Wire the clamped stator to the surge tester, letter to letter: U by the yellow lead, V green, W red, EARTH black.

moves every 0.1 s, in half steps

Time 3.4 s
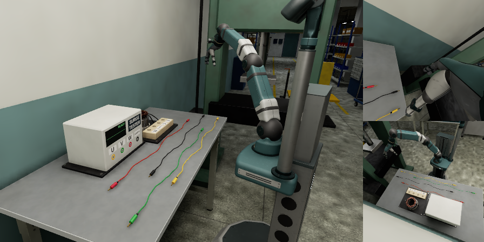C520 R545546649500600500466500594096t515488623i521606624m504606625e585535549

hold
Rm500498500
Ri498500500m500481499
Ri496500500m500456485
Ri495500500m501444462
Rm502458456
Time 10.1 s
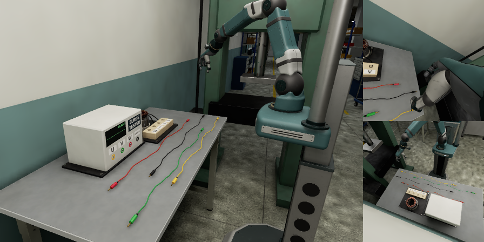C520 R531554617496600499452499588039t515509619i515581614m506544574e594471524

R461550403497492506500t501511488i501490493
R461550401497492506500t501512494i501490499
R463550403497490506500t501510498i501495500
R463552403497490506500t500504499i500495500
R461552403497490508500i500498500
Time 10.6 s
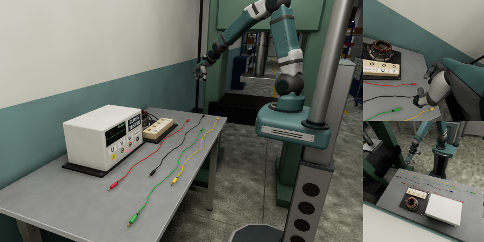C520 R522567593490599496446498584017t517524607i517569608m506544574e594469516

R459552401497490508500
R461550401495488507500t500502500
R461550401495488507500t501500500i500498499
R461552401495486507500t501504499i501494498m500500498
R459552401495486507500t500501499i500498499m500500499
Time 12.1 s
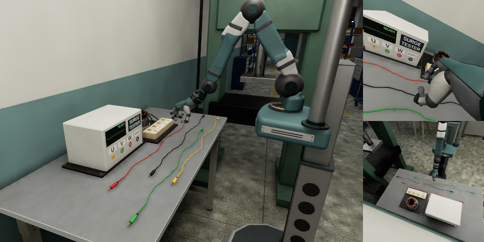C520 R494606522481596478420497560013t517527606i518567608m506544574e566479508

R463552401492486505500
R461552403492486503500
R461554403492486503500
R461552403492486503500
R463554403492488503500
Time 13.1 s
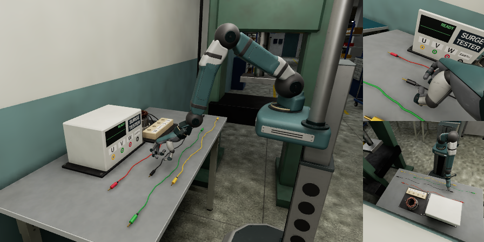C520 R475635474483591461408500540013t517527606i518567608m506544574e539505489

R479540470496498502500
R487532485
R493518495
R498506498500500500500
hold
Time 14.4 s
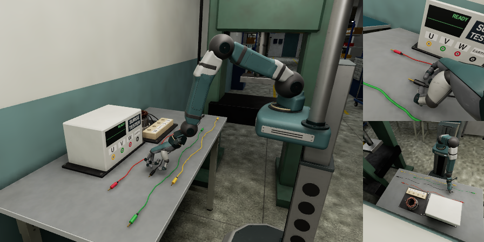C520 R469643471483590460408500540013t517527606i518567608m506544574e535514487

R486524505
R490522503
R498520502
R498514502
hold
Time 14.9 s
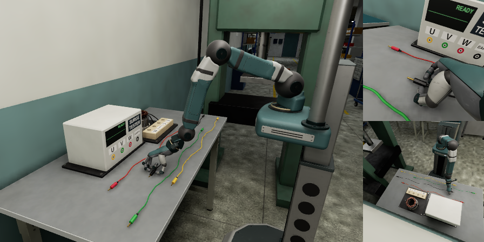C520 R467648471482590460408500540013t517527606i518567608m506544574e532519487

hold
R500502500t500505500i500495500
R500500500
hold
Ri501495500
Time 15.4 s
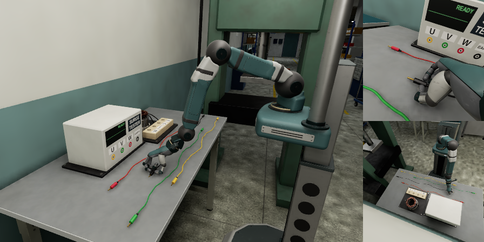C520 R467648471483590460408500540007t518531606i518563608m506544574e532519487

hold
R502500500498502500500t500502500i501495500
R502500500494506503500t500503500i500495500
R500498500488510505500i500495500
R500500502483516510500t500500499i500499499
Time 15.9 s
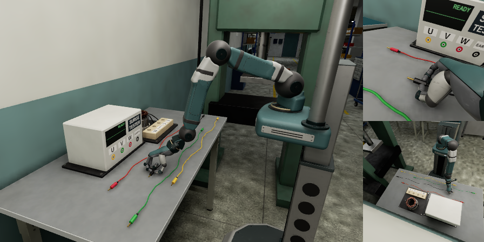C520 R467648471479588457410500544002t518533607i518557608m506544574e532519487

R500500502481518512500t500502498i500498497m500500497
R502500500479518512500
R502502500477518514500t501504499i501496499m500500497
R502502500479516514500t500503499m500500497
R500500500483512512500m500500497
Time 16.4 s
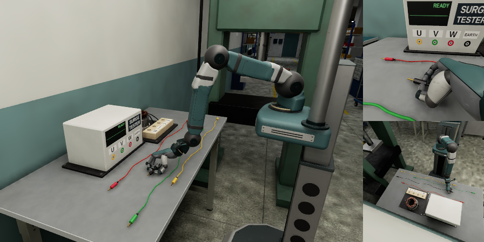C520 R467648471465577447417500556001t518534606i519557608m506544571e531524487

R500500500489508507500i500496498m500500497
Rm500500497
hold
Ri501496498m500500497
R500498500t500504498i501495497
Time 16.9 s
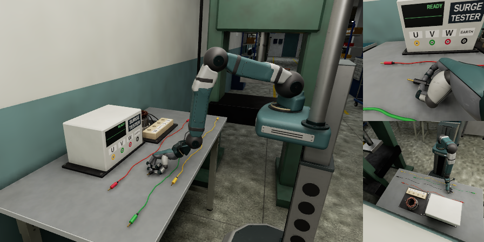C520 R467647471459572444420500560001t518534606i518557608m506544565e530525487

R500488500t501507496i502492495m500501498
R500472500t501509495i502490494
R500450504m500501499
R499440510498504496500t501510495i502489494
R496444522489512491500m500500499
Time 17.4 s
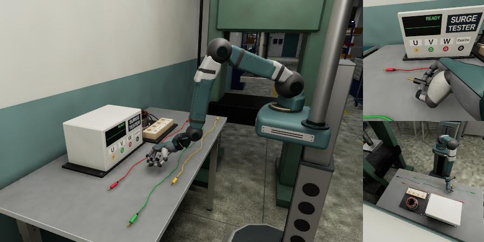C520 R466637472459572444421502561001t518534606i520557608m506545564e533517488

R495460535483520486500
R496478543480526484500
R496490547478528482500
R497498549480528482500
R495500549480528482500
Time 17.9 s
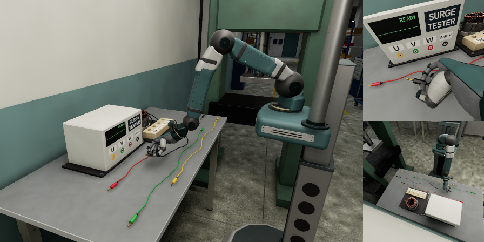C520 R465633483456568441439525575001t517534606i522557608m506545563e536509493

R495502549480530484500
R496502547480530484500
R497500549480530484500
R497500549482530484500
R497502549482530484500
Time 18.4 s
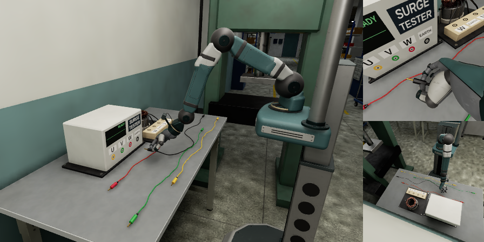C520 R464633494450564442465546582001t517534606i522557608m506545563e538507499

R496502547482530484500t503510495
R497500549483532486500
R497502549483532486500
R496502547485532485500
R496502547485532485500
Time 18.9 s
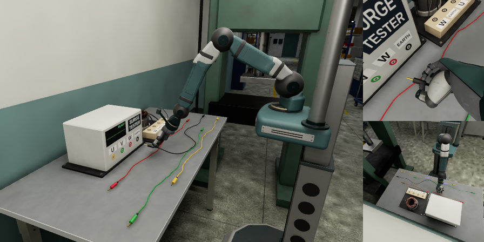C520 R463634505443563447492560580001t518534606i522557608m506545563e538507504

R494500547485532485500
R493500549487534485500
R486500547487532485500
R480500546489530487500
R470500541491524491500
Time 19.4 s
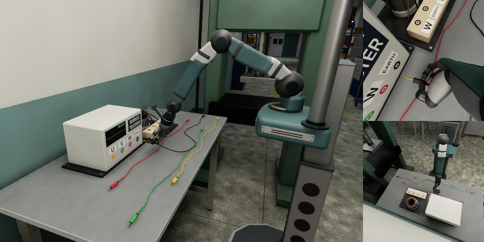C520 R459634518437565457524569568001t518534606i522557608m506545563e538509509

R465502537493518493500
R465502529498512496500
R472500519498506498500
R483498510500502500500
hold
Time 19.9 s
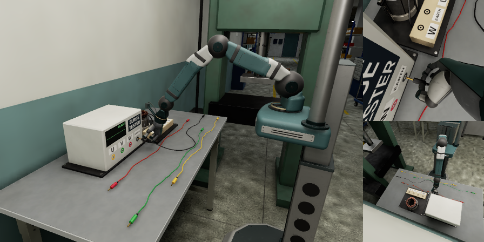C520 R452634523436565460531570564001t518534606i522557608m506545563e536514511

Rt503511495i499489493
hold
R500500500
hold
hold
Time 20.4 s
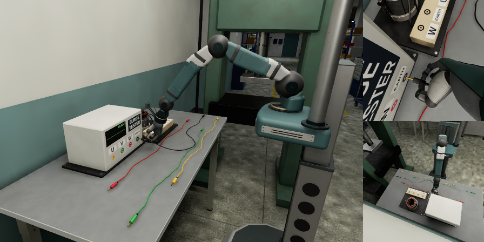C520 R452634523436565460531570565001t519534606i522557608m506545563e536514512

hold
hold
R500500498500500496500
R500500498497502494500
R500498498497502492500
R498498498497502492500
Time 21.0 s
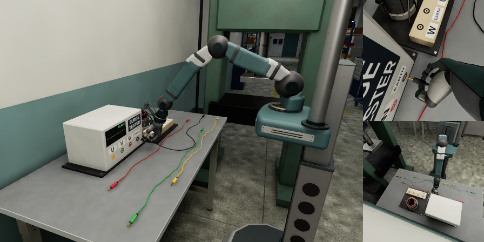C520 R452634523438567460534570563001t519534606i522557608m506545563e535514511

R498498498497502492500
hold
R498500500500500498500
R496500500
R492500503
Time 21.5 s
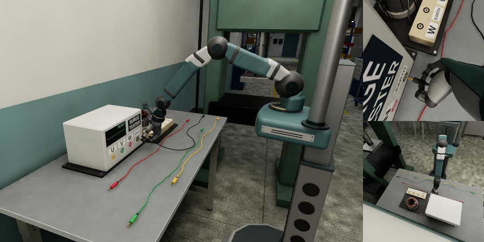C520 R451634523440569459537569562001t519534606i522557608m506545563e535515511

R490500503
R488500505500504504500t503511495i499488493
R488500505501506506500
R492500505
R496500502500502502500i502491495
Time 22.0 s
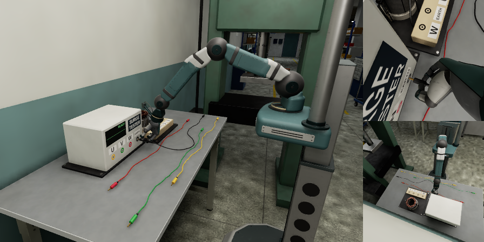C520 R449634523437567461536570562001t519534606i519556608m506545563e534517511

hold
hold
R492500503500502502500t503513493i501488493
R488500503498506502500t504519489i503483488
R482500506498508502500i502482487
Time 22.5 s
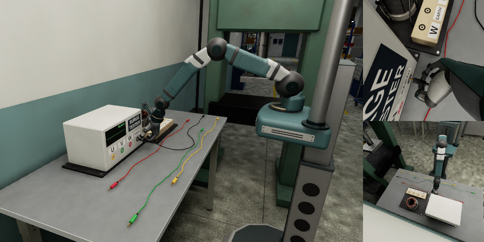C520 R448634524435566462537571561001t520534606i522556608m506545563e534517512

R480500506496510502500t503520488i501480485
R478498506498508500500i503482487
R477498508498506498500i504483489
R477498508
Rt503519489i504481488
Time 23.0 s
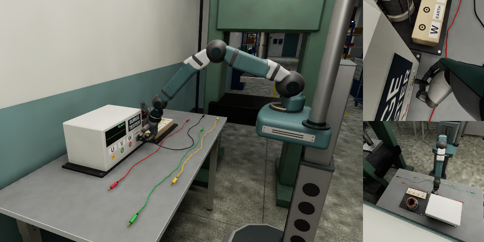C520 R445634525434566464540572557001t517535606i519556608m506545563e533519512

hold
hold
R494498501t503515492i503485491
R498498498t501505498i501494498
R498498498t501499500i500501500
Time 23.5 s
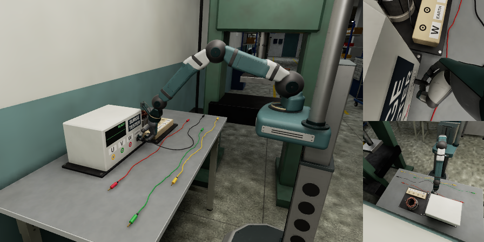C520 R445634525433565464540572557001t516535606i519556608m506545563e533519512

Rt500496501i499503500
R496500498t500494501i499505500
Rt501492501i499508499m500499505
Rt501497499i499508499m500498507
Rt501500499i500504499m500498508
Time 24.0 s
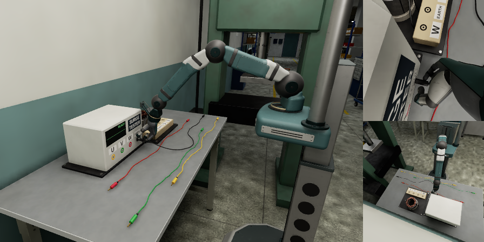C520 R445634525433565464540572557012t517527607i517565608m506544567e533519512

R502500500m500500506
Ri500499500m500501504
Rm500500503
Rm500501503
R500500498
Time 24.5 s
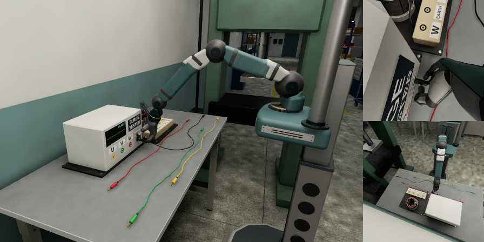C520 R445633525433566464540572557011t517529606i517566607m506543574e533519512

hold
R504496502m499501502
R513486509500502500500
R527472513
R542460516502500502500m500500499
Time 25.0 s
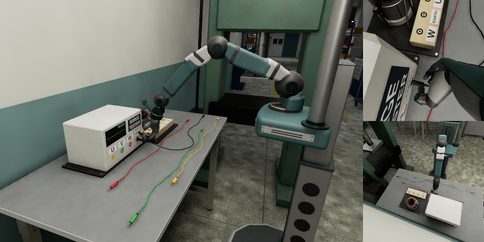C520 R449630526433566465540572557011t517529606i517566607m506544575e535515512

R553462503504492504500i500499500
R555472483509480505500
R549484463511470505500t500498500i500502500
R542494454513466507500
R536502450513464507500
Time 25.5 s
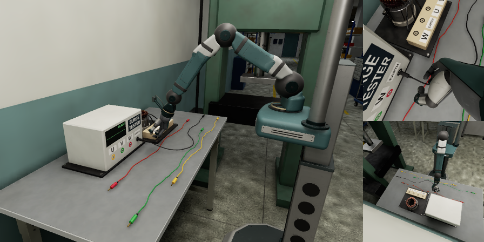C520 R461625519438565457523568569013t517527606i518567607m506544574e542502510

R532504451513464507500
R529506449513464507500
R527504449513464507500
R527506447513464507500
R527506449513466507500
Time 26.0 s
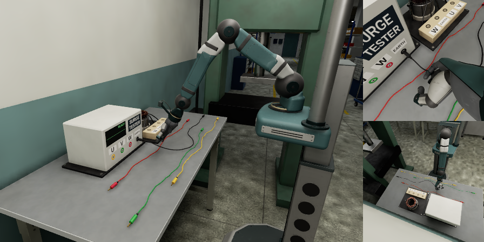C520 R469626507449568447495559580014t517527606i517568607m506544574e544499505

R527506449515466507500
R527506449515464507500
R527506447515464507500
R525506447515466507500
R525506447515466509500
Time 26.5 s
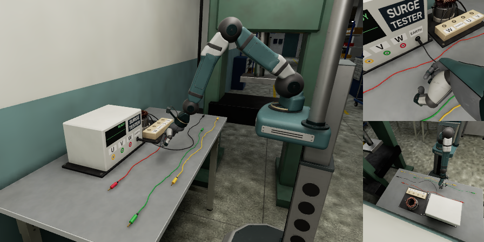C520 R476628495461572442469549582014t517527606i517568607m506544574e544497500

R525506447515466509500
R527506449515466509500
R525504449515466509500
R525504447515466509500
R525504447515466509500
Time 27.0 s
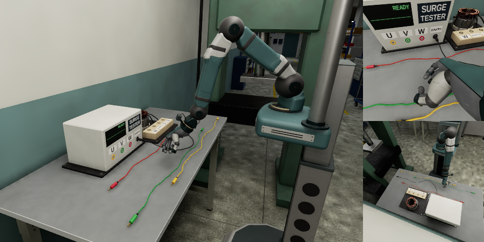C520 R484629481474578443439533572014t517527606i517568607m506544574e544497494

R527506447515466509500
R527506449515466509500
R525506449515466511500
R525506449515466511500
R525508449515468511500
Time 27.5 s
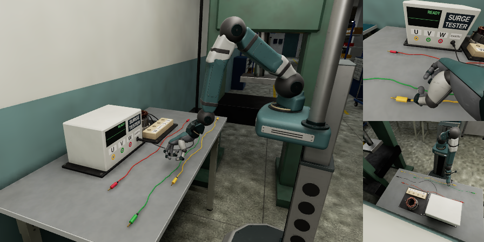C520 R490631469484584448418518554014t517527606i517568607m506544574e544498487

R525510449515468511500
R523512450515468511500
R522514452515470511500
R518518458513472509500
R515522464511476509500
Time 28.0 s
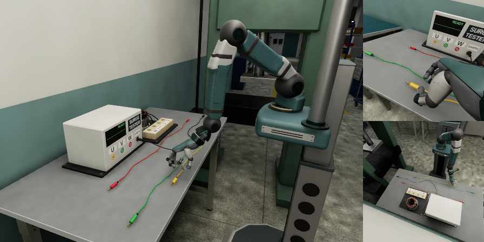C520 R496635459489588455406505534014t517527606i517568607m506544574e543501480

R506526473509484507500
R500530484504490504500
R497524492502496502500
hold
hold
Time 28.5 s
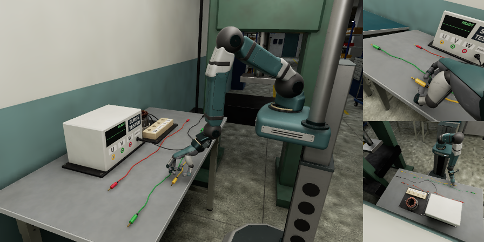C520 R496640456489590458403500526014t517527606i517568607m506544574e540507476

hold
R500500500
hold
R498500500
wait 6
R494504503
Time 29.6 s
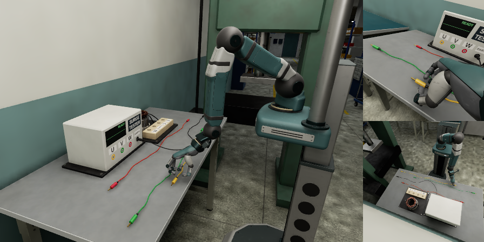C520 R496640456489590458403500526014t517527606i517568607m506544574e540507476

R488510503
R484518505500502500500
R482524506
R486526505
R492524503t500505500i500495500
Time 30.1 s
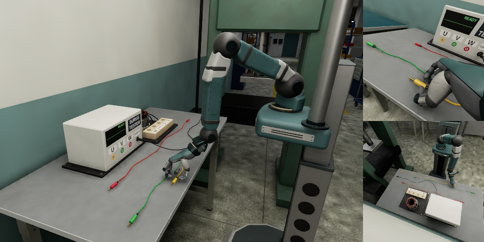C520 R492645456489590458404500527014t517527606i517568607m506544574e538512477

R498518502
R500512502
R500506502i500495500
hold
R500500500500500500500t500501500i500495500
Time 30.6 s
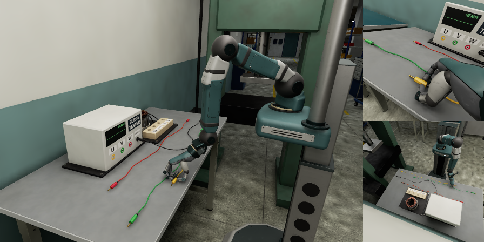C520 R492648457488590458404500527005t517532606i518561608m506544574e536514477

R500500500498502500500t500502500i500495500
R500500500494506503500t500503500i500495500
R500500500488510505500t500501500i500499500
R502500500482516506500t500500499i500498499m500500499
R502502500479518508500t501502498i501497497m500500497
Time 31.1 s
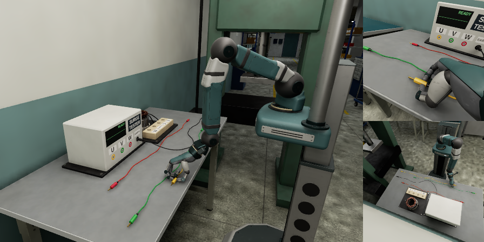C520 R492648456482585451406500535003t517533606i518558608m506544574e535516477

R502502502477518510500i501497498
R500500502477518510500t500502499m500500497
R500502500477516510500t500501500i500498500m500500497
R500500500481512510500m500500497
R502500500489506507500
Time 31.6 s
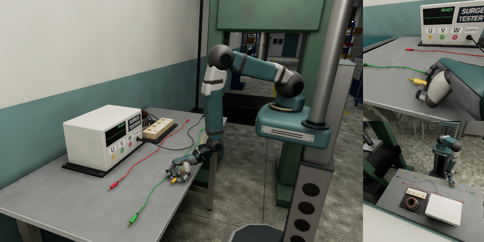C520 R491647456468573440412500547002t518534606i518558608m506544569e533523476

hold
hold
R500502500500500500500
R500498500t500502499i500496498
R500486500t500503498i501495497m500500498
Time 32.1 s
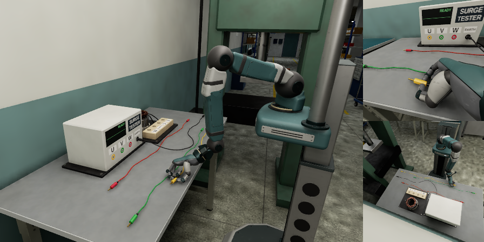C520 R492647456467572439412500547002t518534606i518558608m506544568e533524476

R500472500t500505498i501494497m500500497
R496452502498502498500
R492440503496506496500m500500497
R480444506487512491500m500501498
R471460509481520486500
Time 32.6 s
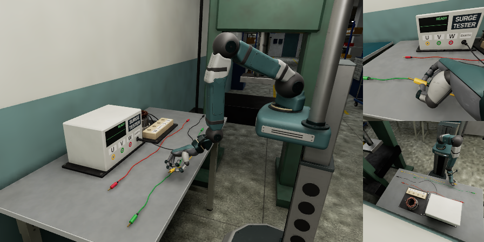C520 R489635457466570437415507553001t517534606i518557608m506545564e537512478

R461478512478524482500
R459490512478526482500
R461498514476526482500
R461500514476528484500
R461502514478528482500
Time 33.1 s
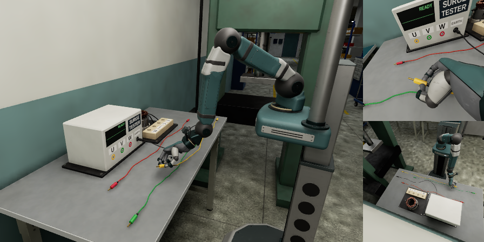C520 R479633459461562431432531566002t517534606i518557608m506545564e539508481

R459502514478528482500
R459500516478528484500t501505498m500500499
R461502516480528484500
R461502514480528484500
R461502512480528484500
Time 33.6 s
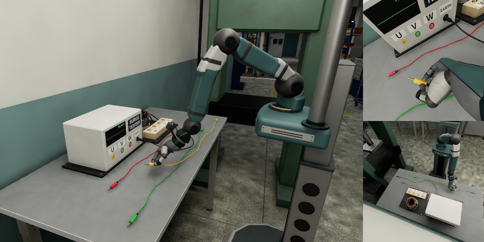C520 R468633462453555431456553572002t517534606i518557608m506545563e538508483

R461500514480530484500
R461502514480530484500
R459502514480530484500
R459502512482530484500
R459500512482532484500t501504498
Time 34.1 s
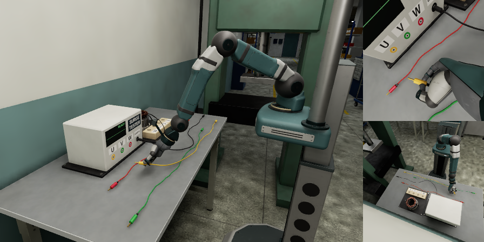C520 R457634465443551436484570570002t517534606i518557608m506545563e537511484

R459500514483532486500t501506498i501494497
R457500514485532485500t501507497i501493496
R455500514485532485500t501508497i502492496
R451500515487532485500t501509496i502491495
R449500515489528487500t501510495i502490494
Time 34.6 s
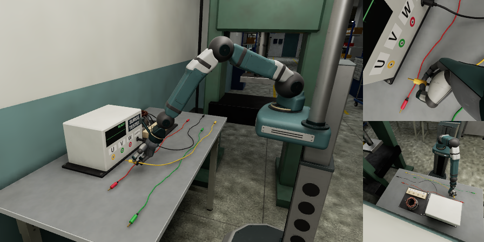C520 R445634468433551447513579560001t517535606i519557608m506545563e534515485

R447500517491524491500t501508496i501491495
R449500517493520495500t501505498i501494497
R457500516496512496500t501504498
R467498513498506498500
R483500508500504500500i501495497
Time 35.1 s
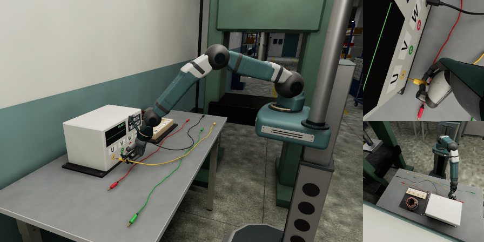C520 R434634472429552453524581554001t517534606i519557608m506545563e531523486

hold
R500500502
hold
hold
R500500500
R500500500500500500500
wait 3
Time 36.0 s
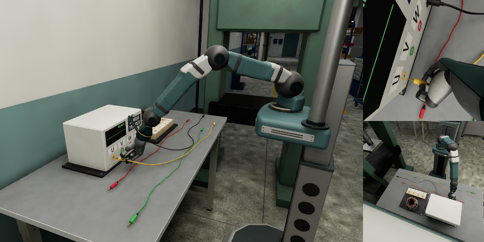C520 R434634472429552453524581554001t517534606i519557608m506545563e531524486

R498500500498502500500
R496500500496506502500
R494500503496508502500
R496500504496508502500
R494498505496508500500
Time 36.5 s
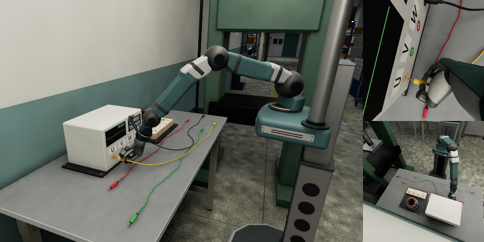C520 R433634473425550456525583550001t517534606i519557608m506545563e531524486

R494498503
R494500503
R494500503
R492498503
R490498505
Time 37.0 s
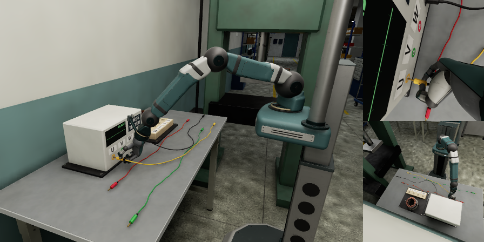C520 R431634474425550456526583549001t517534606i519557608m506545563e530525487

R488500505
R486500505
hold
Rt502505498
R496498502500500502500t502506498i500493497
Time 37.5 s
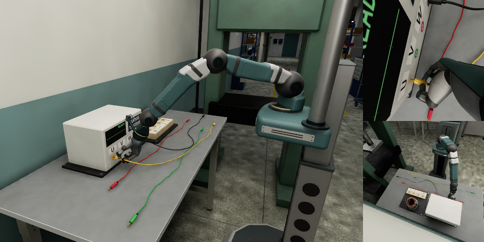C520 R430634474425550457526583550001t517535605i519557608m506545563e530527487

Rt502507497i501492496
Rt502508497i501491496
Rt503511495i502489494
R492500501500502498500t504517491i504483490m500500501
R488498503t504519489i504482488
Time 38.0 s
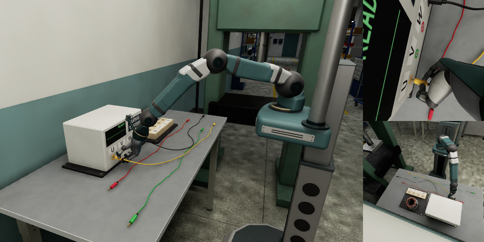C520 R429634474425550457527583549001t517535606i518557608m506545563e530527487

R482498506500504496500
R480498506499504494500i504482488m500500499
R476498506499504494500
R475498508499504494500
R479498508
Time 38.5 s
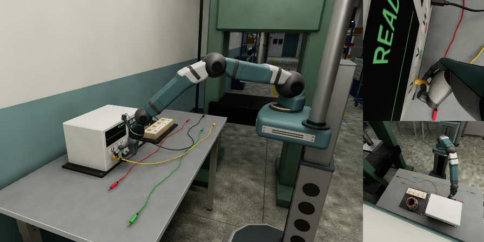C520 R426634475426553459532582548000t515535605i518557608m506545562e529531488

hold
hold
R492500503t504514493i503485491
R498500500t501505498i501494498
R500500498t500499500i500501500
